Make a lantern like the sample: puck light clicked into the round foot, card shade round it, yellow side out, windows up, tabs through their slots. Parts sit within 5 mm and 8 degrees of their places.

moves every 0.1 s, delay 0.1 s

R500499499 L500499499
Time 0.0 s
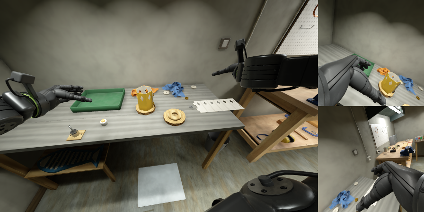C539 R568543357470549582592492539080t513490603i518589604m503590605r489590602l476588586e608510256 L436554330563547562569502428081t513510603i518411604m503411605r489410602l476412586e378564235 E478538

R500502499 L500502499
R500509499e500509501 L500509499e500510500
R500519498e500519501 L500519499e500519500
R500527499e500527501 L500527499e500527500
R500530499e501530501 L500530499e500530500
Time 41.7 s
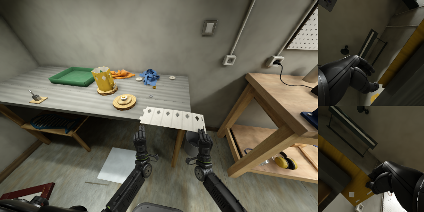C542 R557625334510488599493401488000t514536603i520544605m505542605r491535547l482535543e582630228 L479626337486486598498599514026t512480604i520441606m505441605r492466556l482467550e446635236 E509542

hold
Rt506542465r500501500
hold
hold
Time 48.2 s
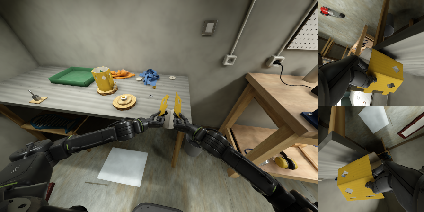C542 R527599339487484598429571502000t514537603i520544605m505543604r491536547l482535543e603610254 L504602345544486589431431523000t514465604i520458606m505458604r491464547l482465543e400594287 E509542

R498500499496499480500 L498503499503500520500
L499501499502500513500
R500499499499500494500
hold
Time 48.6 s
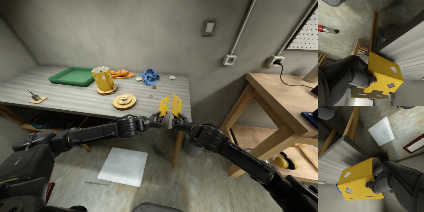C542 R526600339484492598448585498000t514537603i520544605m505543604r491536547l482535543e603606262 L503604345546493588449416520000t514465604i520458606m505458604r491464547l482465543e402590292 E509542

R500499499
hold
R500499500500499499500 L501500499
R502497504500498495500t506542464i492472481m498479484 L503501502500498497500
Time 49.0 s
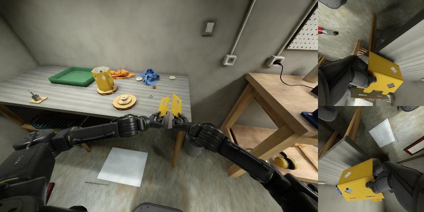C542 R526600339484493598450586498000t514537603i520544605m505543604r491536547l482535543e603605262 L503604345546494588451415520000t514465604i520458606m505458604r491464547l482465543e402589293 E509542

R504495509499496489500 L506502505500496493500
R506493513498494484500 L508503507500494490500
R506493515498493481500 L510504508499494489500
R506493516498493480500 L510505508499493488500
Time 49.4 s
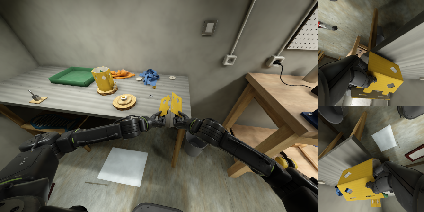C542 R527598342478496598460592495000t513537603i520544605m505543604r491536547l482535543e604602266 L505604347542491590444419518000t514465604i520458606m505458604r491464547l482465543e404592293 E509542

R507493516498493480500 L511505508499493488500
R506493515498492480500 L512505508499492488500
R506493515498492479500 L512505508499492488500
R506494516499492479500e500468520 L513505509499492487500
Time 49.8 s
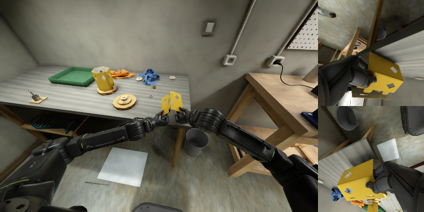C542 R529597348470504595482598491000t513537603i520544605m505543604r491536547l482535543e604594272 L508606350533487594432428514000t514465604i520458606m505458604r491464547l482465543e409600291 E509542

R507494516499492478500e501463520 L514505509499492487500t507456463m497521484
R507495516499492478500e501460519 L514505509499493487500
R506496514499493479500e498462518 L513506508499493488500
R502500510499494484500e497471514 L509508505499495490500
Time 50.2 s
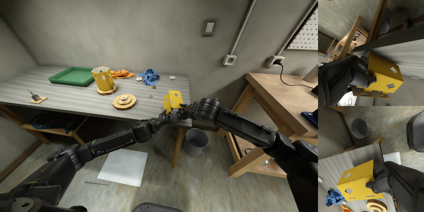C542 R530596353464513592507599489000t513537603i520544605m505543604r491536547l482535543e604583278 L512608354522485596421439508000t513465604i520458605m505458605r491464547l482465543e416608289 E509542

R499505506499496489500e496482510 L504509502499496494500
Re496491506 L500507500500498497500
R498504501t506542465
R499501500
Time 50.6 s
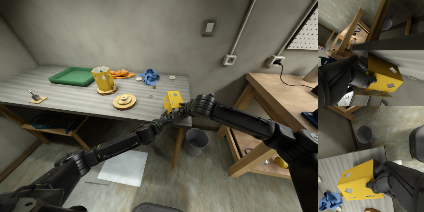C542 R530597355462518591520597489000t513537603i520544605m505543604r491536547l482535543e604575282 L514610355516484597417445505000t513465604i520458605m505458605r491464547l482465543e421614286 E509542

L501501499
hold
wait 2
L500501499500500499500
R500500500500499499500e500492502 L500501499501500498500
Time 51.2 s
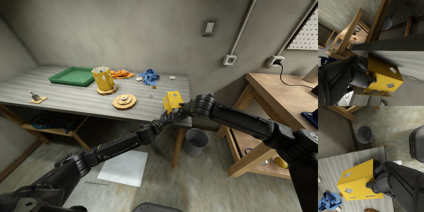C542 R530597355462518591520597489000t513537603i520544605m505543604r491536547l482535543e603575282 L514610355516484597417445505000t513465604i520458605m505458605r491464547l482465543e421614286 E509542

Re501490502
R500501500
R499501499 L501500499
R499502499t505542465i492471480m498479485 L502500499500500500500
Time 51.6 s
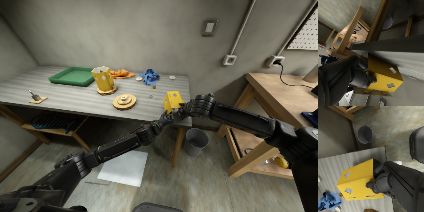C542 R530597356461519590521597489000t513537603i520544605m505543604r491536547l482535543e604573283 L514610355515484597415447504000t513465604i520458605m505458605r491464547l482465543e421615285 E509542

R499503499 L502499499
R499503499 L502499499500500499500
R499503499 L502498498
R499503500 L502499499
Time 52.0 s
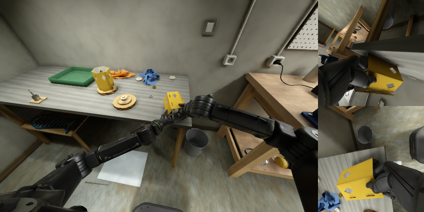C542 R530598355461519590521597489000t513537603i520544605m505543604r491536547l482535543e604573283 L514610355515484598415448504000t513465604i520458605m505458605r491464547l482465543e422615285 E509542

R499503500 L502499499
L502499499
hold
R499501499
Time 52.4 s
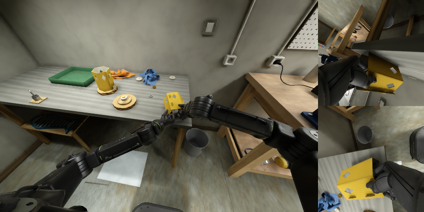C542 R530599356461519590521597489000t513537603i520544605m505543604r491536547l482535543e603574283 L515610355515484598415448504000t513465604i520458605m505458605r491464547l482465543e422615285 E509542

hold
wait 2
R500495499 L500495499
R500492499 L500491499t505463475i492522487m498517489
R500491499 L500490499t501486495i497508497m499506497
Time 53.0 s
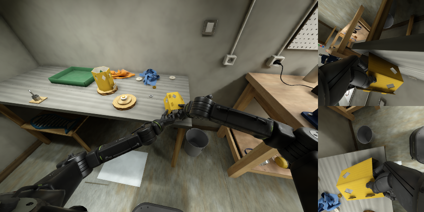C542 R530599355461519590521597489000t513537603i520544605m505543605r491536547l482535543e603574283 L515609355515484598415448504000t513465604i520458605m505458605r491464547l482465543e422615285 E509542

R499493499 Lt500501500i500499500m500499500
L500495499t500501500i500499500
Rt506541466 L500497499t500501499i501498500m500499499
Lt500500499i500497500m500498500
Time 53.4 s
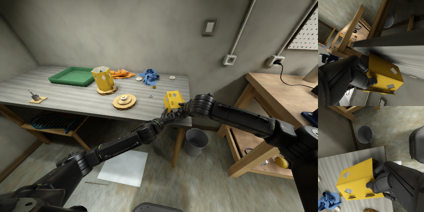C542 R530597355461519590521597489000t513537603i520544605m505543605r491536547l482535543e603572283 L515607355515484597415448504000t513469605i520458606m505457605r491464547l482465543e422614286 E509542

L500499495t500503499i501490501m500494500r500501501l500501501
R500500499 L499502478t500510500i500484499m500489501r500500503l500500502
R500500499501500500500 L495504460499501499500t500512500i500480497m500488500r500502505l500502504
R502498495507499499500 L484500460494504496500t500507501i500489498r500501503l500501502
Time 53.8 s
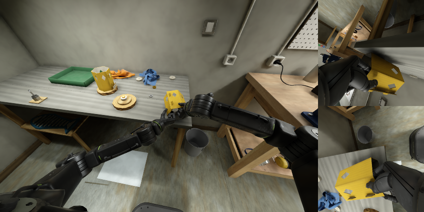C542 R530597355461519590521597489000t512536603i520543605m505543605r491536547l482535543e603572283 L515607352515484597415448504014t513475604i520448607m505448605r491464549l481465544e422614286 E509542

R504495490514498498500 L473493473488507493500i500497500m500496500r500502503l501502503
R506493486520497497500m497477483 L467485493484509491500r500501503
R507492485523497496500 L467478507483510491500i500501500m500499500l501501502
R508492484524497496500 L471471515483510491500m500499500
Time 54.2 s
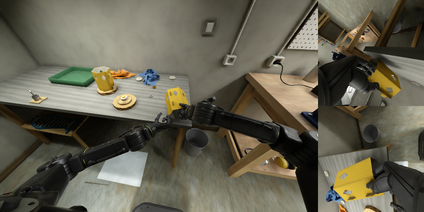C542 R531595353460506591523597504000t512536603i520543605m505544605r491536547l482535543e606574280 L507606344522495597412455517025t513480605i520442605m505443605r492467553l482468548e412611282 E509542

R508493485525496496500 L474465519483510491500t500502500i500498500m500497500r500500502l500500501
R509493486525496496500 L478460521483510490500t500503500i500497500m500497500
R509493487525496495500 L481457522483509490500i500498500
R510493488525497495500 L485454523483509490500t500504500i500496500m500496500l500499501
